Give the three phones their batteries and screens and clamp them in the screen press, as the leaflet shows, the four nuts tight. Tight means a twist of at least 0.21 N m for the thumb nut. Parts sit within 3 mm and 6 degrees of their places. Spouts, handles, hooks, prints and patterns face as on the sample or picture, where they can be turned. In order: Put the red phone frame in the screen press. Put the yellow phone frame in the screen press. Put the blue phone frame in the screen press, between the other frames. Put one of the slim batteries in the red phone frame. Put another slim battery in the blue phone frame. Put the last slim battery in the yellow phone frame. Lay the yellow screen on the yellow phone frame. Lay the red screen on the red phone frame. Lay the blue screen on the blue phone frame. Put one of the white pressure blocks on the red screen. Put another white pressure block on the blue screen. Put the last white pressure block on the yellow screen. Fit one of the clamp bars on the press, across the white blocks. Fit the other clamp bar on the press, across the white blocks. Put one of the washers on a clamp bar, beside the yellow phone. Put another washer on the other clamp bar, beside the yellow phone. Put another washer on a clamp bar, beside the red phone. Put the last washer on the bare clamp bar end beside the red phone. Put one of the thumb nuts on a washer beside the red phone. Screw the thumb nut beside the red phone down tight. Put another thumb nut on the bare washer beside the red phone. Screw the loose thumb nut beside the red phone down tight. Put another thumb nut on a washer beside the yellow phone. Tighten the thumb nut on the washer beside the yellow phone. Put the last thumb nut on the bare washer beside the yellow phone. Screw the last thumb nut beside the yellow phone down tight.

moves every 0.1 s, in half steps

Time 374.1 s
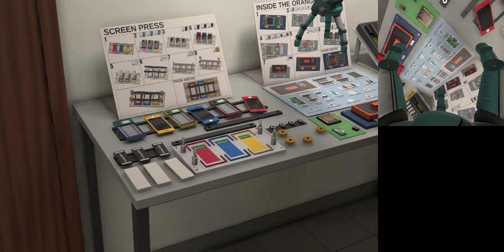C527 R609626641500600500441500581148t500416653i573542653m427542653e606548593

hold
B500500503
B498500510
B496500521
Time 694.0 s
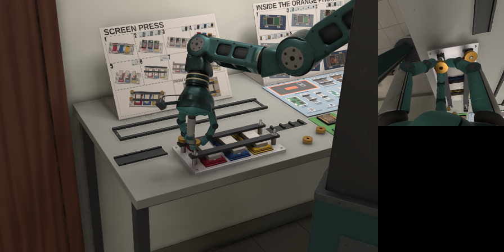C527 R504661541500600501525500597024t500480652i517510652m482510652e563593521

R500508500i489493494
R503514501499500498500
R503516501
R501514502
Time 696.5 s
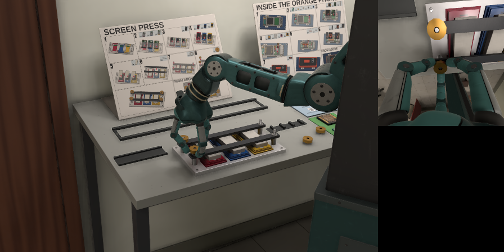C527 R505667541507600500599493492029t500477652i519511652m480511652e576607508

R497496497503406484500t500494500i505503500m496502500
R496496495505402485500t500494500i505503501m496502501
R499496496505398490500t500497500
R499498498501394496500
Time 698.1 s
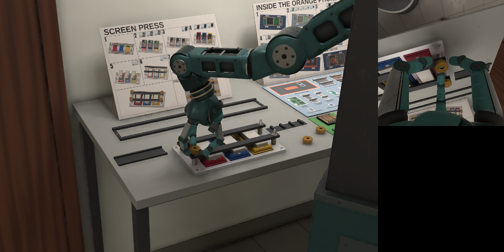C527 R505666542482598504404482521041t500471652i525514653m476514653e555589515

R500500500500398500500
R500500500500396500500
R499500503500394500500
R498500501502394499500
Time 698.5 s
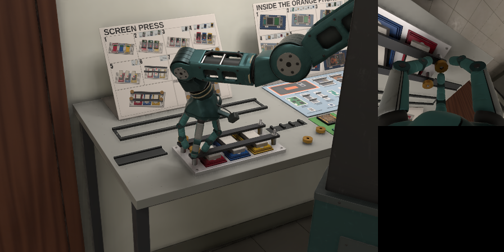C527 R505666542485598490416482449040t500471652i525514653m476514653e558593512

R500500500502392499500
R500500500500390500500
R500500500500390500500
R498500501500392500500
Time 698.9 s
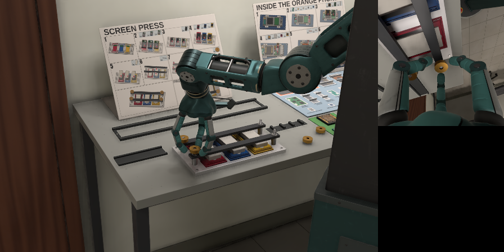C527 R505666542494598483468482407040t500471652i525514653m476514653e563599508

R498500501500396500500
R500500500501398502500
R499500498501402502500
R499500498500406500500
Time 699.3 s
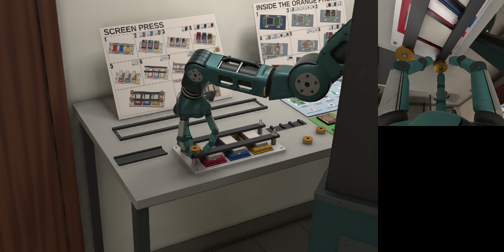C527 R504666541509598484548482414040t500471652i525514653m476514653e568602507

R500500500500422500500
R500500500500440500500
R500500500500466500500
R500500500500486500500
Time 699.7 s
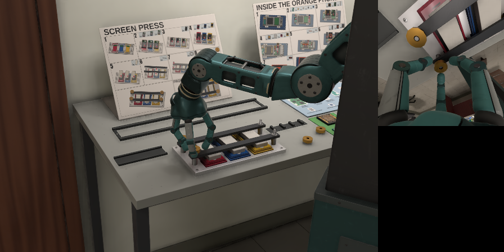C527 R504666541515598490580482442040t500471652i525514653m476514653e569603508

hold
hold
R502500499500502500500t500501500i498499500m502499500
R502500499500504500500t500504500i496497500m505497500
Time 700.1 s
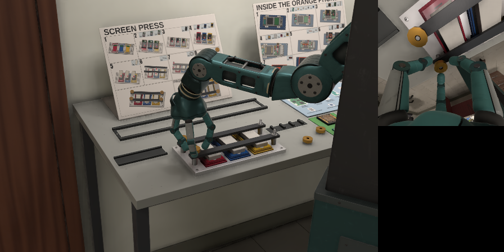C527 R504666542515598490581482444040t500471652i524514653m476514653e569603508

R500500500500506500500
R500500500500508500500t500504500i495497500m505497500
R500500500500522500500t500504500i496497500m504498500
R502500499500540500500t500504500
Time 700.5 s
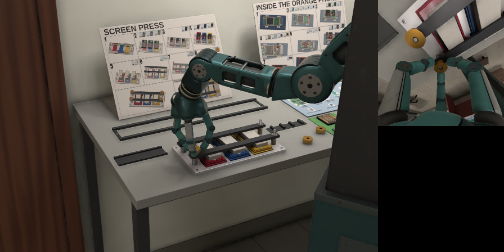C527 R504666541514598489576482437029t500476652i519511653m481511653e569603508

R503500501500564500500t500502500i499500499m501499499
R503500501500584500500t500503499i494497497m506496497
R503500501500596500500t500508496i489493494m513493493
R501500502500600500500i489493494
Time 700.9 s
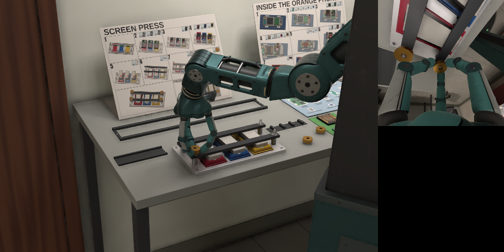C527 R505666541506598483531482407025t500478652i516509651m482510652e567602507

R501498502500604500500t500510495i488493494m515491492
R503498501500606500500i487493494m515491492
R503498501500610500500t500512495i486492492m517490491
R503498501500610500500t500513494i484491491m519489489
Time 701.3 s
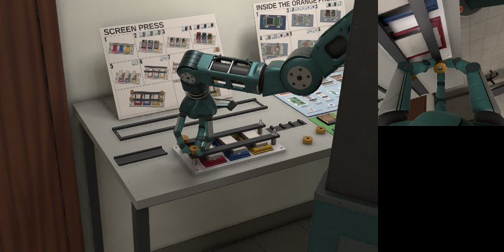C527 R505667541492598484458482411023t500479651i516509651m483510652e562598509

R503498501499610498500t500514494i483490490m520488489
R503498501499610498500
R504498501500608500500
R504496501498604501500
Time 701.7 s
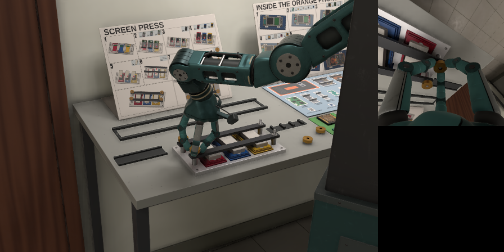C527 R504667541483598495407482467023t500479651i516509651m483510652e557592512

R504496499498604501500
R504498499498604501500
R504498499498602501500
R504496499498600501500
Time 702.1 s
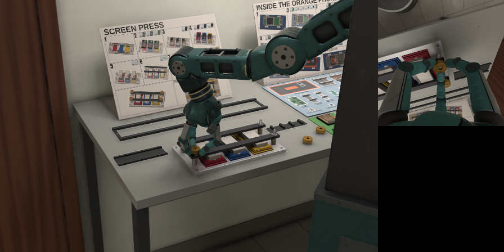C527 R504667541483598507406482530023t500479651i516509651m483510652e555589515

R504498499498602501500
R503498497496602501500
R503496497497604503500
R501498497499606503500
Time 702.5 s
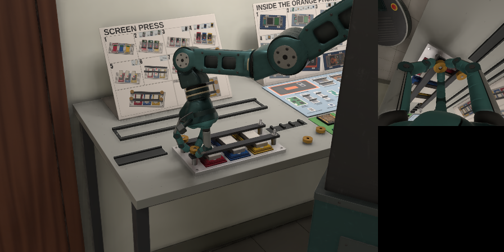C527 R504667541493598517459482589023t500479651i516509651m483510652e558591516

R501498497499608503500
R501496497499608503500
R499496498499610503500
R499498498499610503500
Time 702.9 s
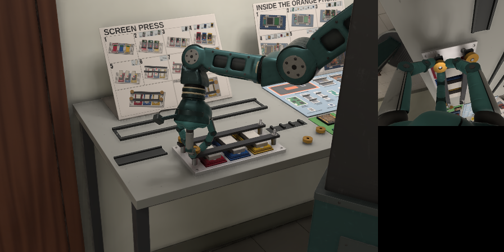C527 R504667542507598517533481592023t500478652i516509651m484509652e563596515

R499496498499610503500
R499496498501610502500
R497496499501606502500m518489489
R497496499501602502500
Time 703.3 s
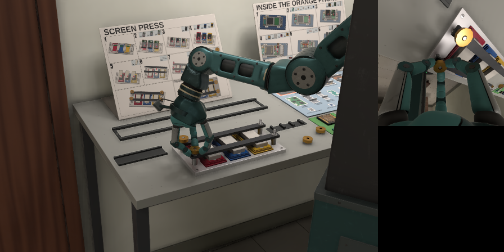C527 R505667542518598507589481542023t500478652i516509651m484509652e568601512

R498496501501598504500
R498496501501592504500
R498496501503574501500
R498496501503554501500i484489490m518488489
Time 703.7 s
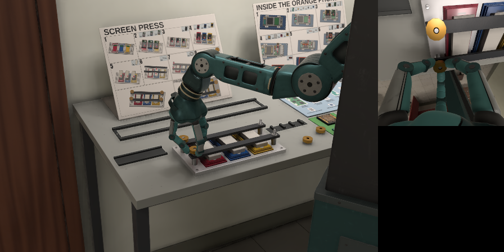C527 R505667541518598497597482485023t500478652i516509651m483510652e570603509

R498496501501530502500i484489490m518488489
Ri484489490m518488489
R498496501500502500500i484489490m518488489
Ri484489490m518488489
Rt500511495i488492493m514491492
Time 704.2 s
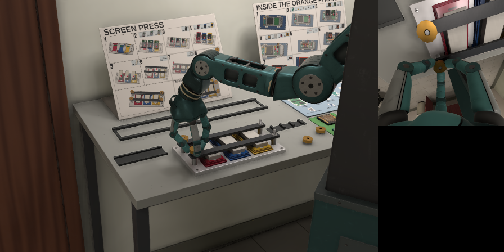C527 R505667541517598494593482467023t500478652i516509651m483510652e570604509

R498496501500498500500t500504499i496497498m505497498
R498496501500492500500t500499500i501500500m499500500
R497498499500476500500
R497498499500458500500t500498500i501501500m499501500
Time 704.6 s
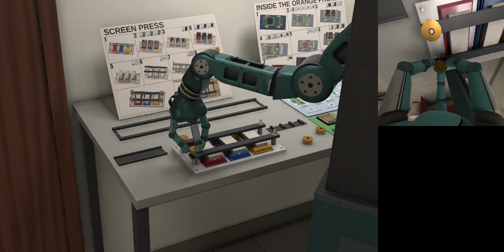C527 R504666541517598496596482478027t500477652i518510652m481511653e570603509

R499498498500436500500t500497499i501501499m499501499
R501500497499418498500t500494500i505503499m494503499
R501502497499406498500t500496501i506504500m494504500
R501500497500400500500
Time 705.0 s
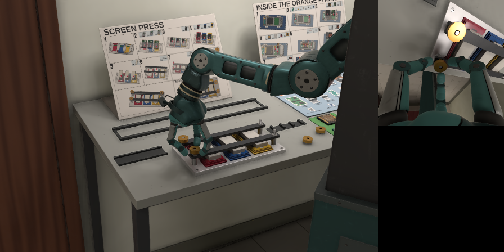C527 R504666541517598507591481537038t500472652i523513651m477514652e568602511

R501500497498398501500i503502501
R502500499498394501500
R502500499500390500500
R502500499500390500500
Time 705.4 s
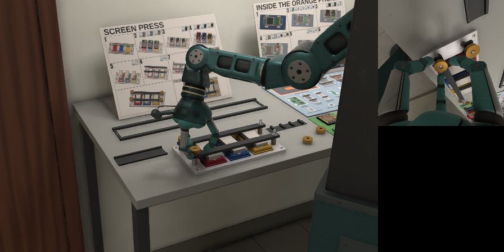C527 R505666541507598517539482590041t500472653i525514652m475514653e565598514

R502500499500392500500
R502500499500392500500t500499500
R502498499500394500500
R502498499499394498500
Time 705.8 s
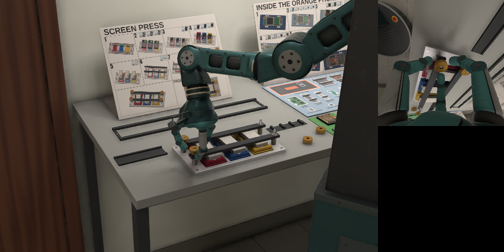C527 R505666541493598517465482592041t500471653i525514652m475514653e560593516

R503500501499396498500
R501500502500398500500
R501500502500400500500
R500498500500400500500
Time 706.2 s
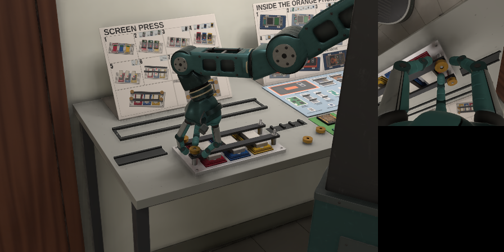C527 R505666541484598508412482543041t500471653i525514652m475514653e556589516

R500498500500400500500
R501500502500398500500
R501500502500398500500
R499500503502396499500
